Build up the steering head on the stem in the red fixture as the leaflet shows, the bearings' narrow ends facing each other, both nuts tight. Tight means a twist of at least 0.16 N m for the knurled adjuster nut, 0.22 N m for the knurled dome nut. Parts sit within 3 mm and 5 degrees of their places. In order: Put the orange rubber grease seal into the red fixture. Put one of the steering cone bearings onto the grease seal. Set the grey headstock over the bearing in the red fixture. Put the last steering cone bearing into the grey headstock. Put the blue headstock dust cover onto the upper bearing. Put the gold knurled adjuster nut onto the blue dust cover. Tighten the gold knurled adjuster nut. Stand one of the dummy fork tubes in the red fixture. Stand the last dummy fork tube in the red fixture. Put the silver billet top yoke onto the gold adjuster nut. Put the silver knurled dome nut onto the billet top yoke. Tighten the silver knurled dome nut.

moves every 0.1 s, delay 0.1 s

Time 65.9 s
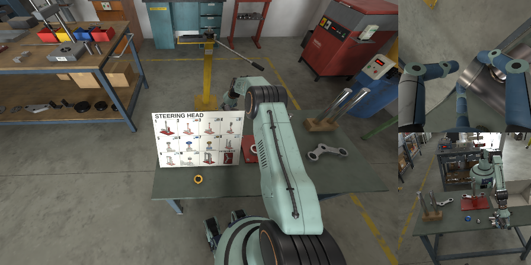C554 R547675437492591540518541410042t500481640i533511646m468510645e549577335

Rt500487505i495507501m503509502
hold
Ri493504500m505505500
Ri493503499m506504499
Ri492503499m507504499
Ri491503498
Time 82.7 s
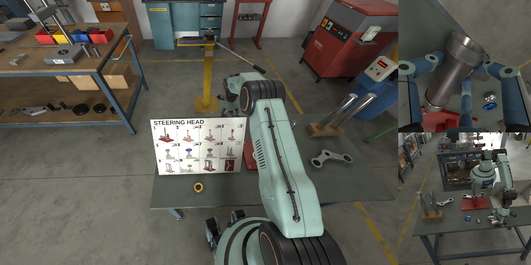C554 R552674412517598505593483531043t500456646i515515643m482515644e543571333

Rt500536487
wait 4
R500495500
R500490500i474476478m527477478
R500488500
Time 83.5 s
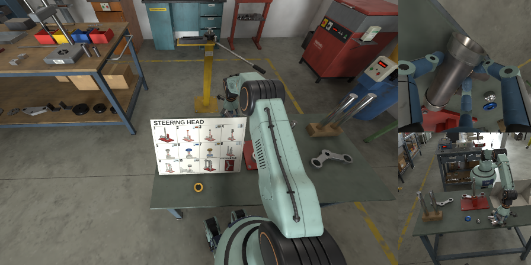C554 R552673412517598505593482531039t500457646i512515642m486515642e543570332

R500490500i485476484m513477487
R500492500t500536487i483479482m515481486
hold
hold
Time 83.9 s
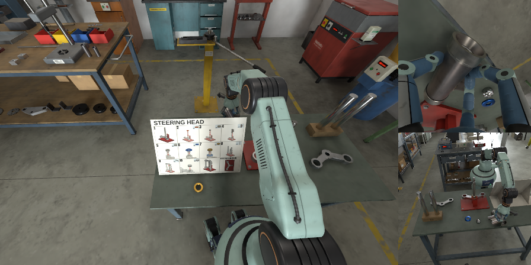C554 R552670412517598505593482531034t500456646i505515640m494514639e543568332

R500497500
hold
R499497500
R499497500
R499496500
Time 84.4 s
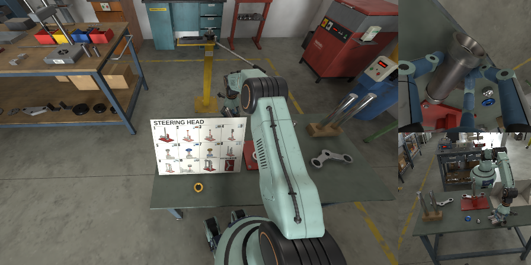C554 R552670412517598505593482531034t500457646i505515640m494514639e543568332

R499497500
hold
hold
hold
R499493497500499501500
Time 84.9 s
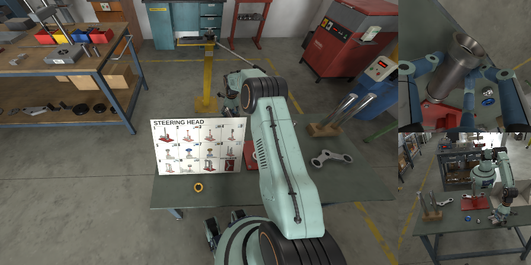C554 R551670412517598505593482531034t500457646i505515640m494514639e543568332

R498488493501498501500
R496485489501494501500
R493485486502489502500
R492486485504485503500
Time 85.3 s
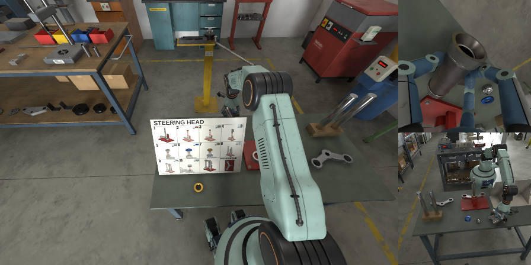C554 R550666410516598507592483535033t500457646i505515640m494514639e543562329

R493487484505483504500t500534488i483477481
R495489485506484505500
R497491487506486505500
R498494490504488504500t500533487i480481483m518484486
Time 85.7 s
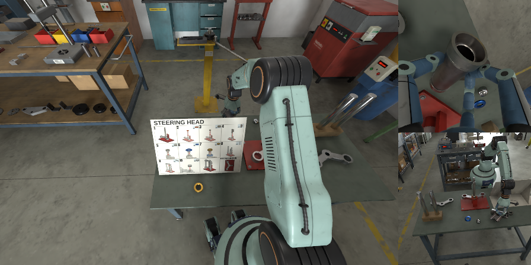C554 R547661404507598518582484555023t500463645i505510639m494509638e544549322

R499499492503489504500t500512496i477491485m521493488
R500500493503490504500t500488510i510510511m490511512
Rt500490509i507509510m492510511
R500500498501498501500t500500505i505507507m494509508
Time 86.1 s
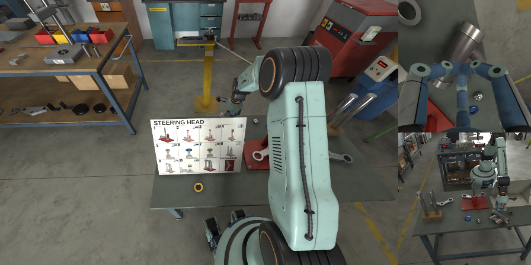C554 R546660400497597525572485568005t500483643i507501642m493501641e546543318

Rt500484506i500502503m500502503
Rt500452500i497499501m503499501
Rt500459499i496498500m504498500
Rt500483496i495497500m504497500
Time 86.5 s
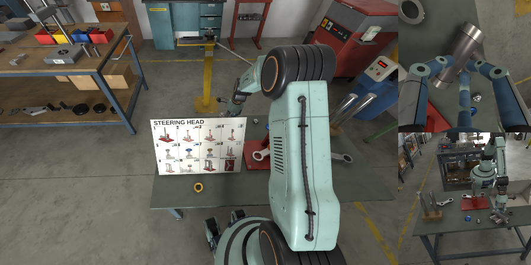C554 R546660400497597525572485568025t500463651i510506647m489506647e546543318

Rt500501498i495497500m505497500
Rt500506499
Rt500505500m505498500
Rt500505500
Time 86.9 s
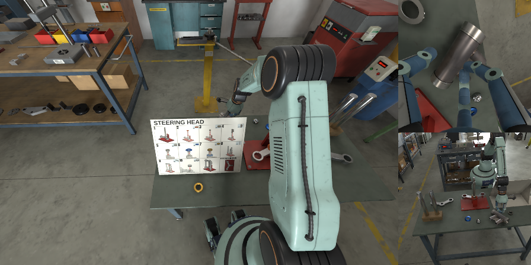C554 R546660400497597525572485568031t500445647i506503648m493503648e546543318

Rt500505500
Rt500505500
Rt500505499m503499498
Rt500505500
Rt500505500
Rt500505500
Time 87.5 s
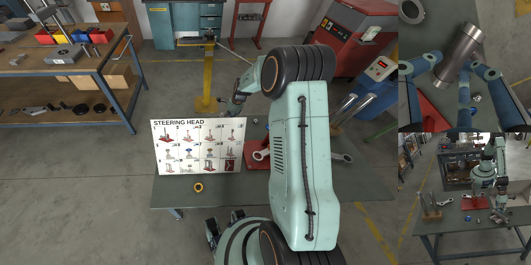C554 R546660400497597525572485568024t500454646i507502648m494503648e546543318

Rt500505500
Rt500505500
Rt500505500
Rt500505500
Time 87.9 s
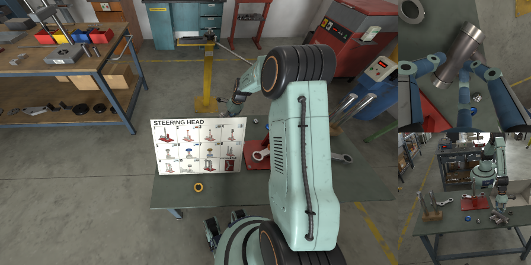C554 R546660400497597525572485568020t500460647i507502648m494503648e546543318

Rt500505500
Rt500505500
Rt500505500
Rt500505500
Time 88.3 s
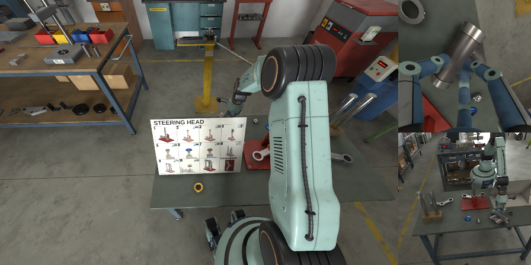C554 R546660400497597525572485568016t500467647i507502648m494503648e546543318

Rt500505500
Rt500505500
Rt500505500
Rt500505500
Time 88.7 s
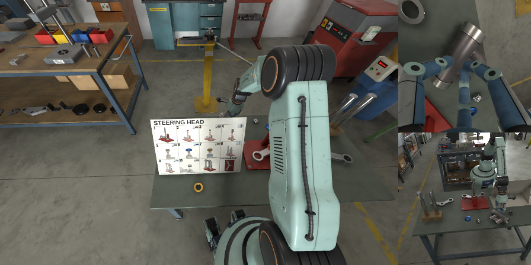C554 R546660400497597525572485568012t500473647i507502648m494503648e546543318

Rt500505500
Rt500505500
Rt500505500
Rt500505500
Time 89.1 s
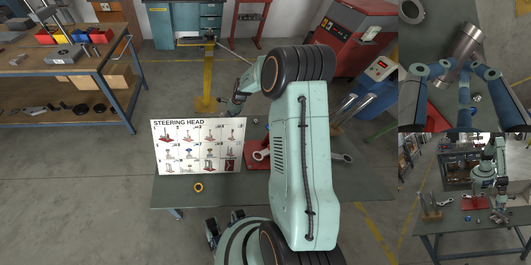C554 R546660400497597525572485568007t500479647i507502648m494503648e546543318

Rt500505500
Rt500505500
Rt500505500
R500499500500498499500t500497500i509507499m490507499
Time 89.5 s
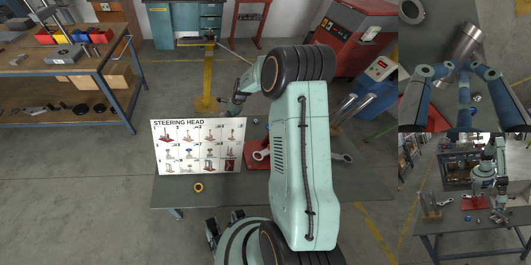C554 R546660400497597525572485568003t500485647i507502648m494503648e546543318

R499497501500493498500t500484500i520513499m480513499
R498495501500486497500t500472500i529518499m471518499
R497495502499480495500t500466500i534520500m466520500
R496495502499476493500t500463500i535521500m465520500
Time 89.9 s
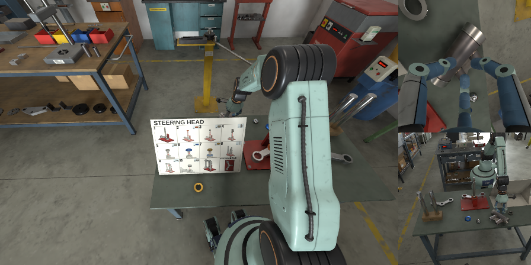C554 R546659400497597525563483576037t500471647i522513647m478513647e546542318

R495496502499474493500t500471499i527516499m473516499
R495497503499473493500
R495498503498472493500
R495499503498472494500t500498500m497501500
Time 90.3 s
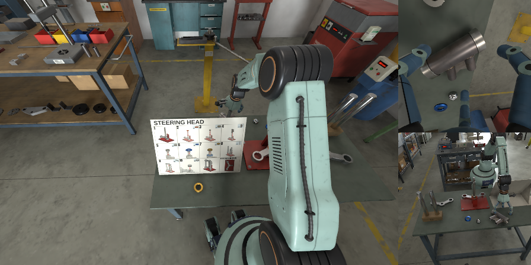C553 R544657401498597522528479594116t500433647i557533647m443533647e545543318

R495499503498473494500
R495499502498473494500
R495499502499473494500i501500500
R495500502499473495500
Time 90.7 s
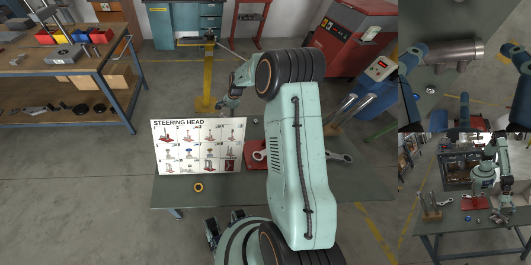C554 R542656402499598518481482596122t500431646i559534647m440534647e544545320

R495500503498472495500
R495500503498472495500
R495501503498473495500
R496501502498473495500
